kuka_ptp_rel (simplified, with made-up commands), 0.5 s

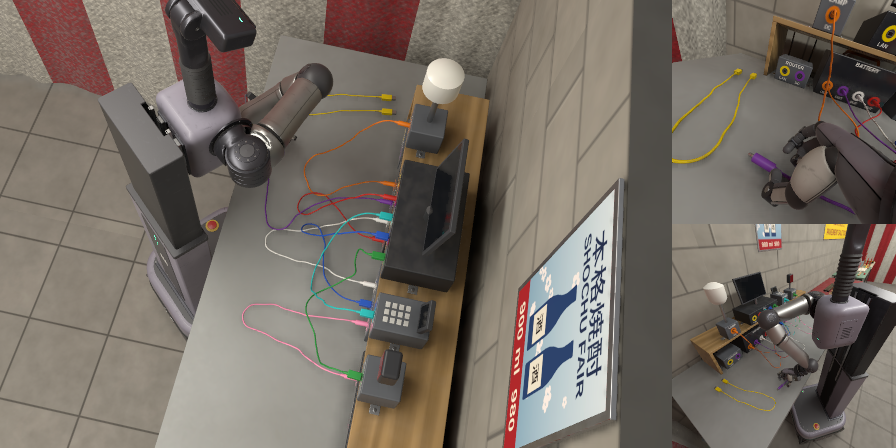R joints 93 -18 41 122 56 95 40, 304 42 22, 45 28 -85, 53 -85 0, 15, tips 14 20 91, 14 59 91, 5 37 62, -8 34 55. Torso joints 786. Base. Camera -329 -879 1816, 30 30 -91, 81 -59 7

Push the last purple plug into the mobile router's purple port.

PTP_REL {A1 -5.88, A2 3.17, A3 0.00, A4 -3.32, A5 -4.82, A6 3.25, A7 -3.19}
GRIP(15.1)
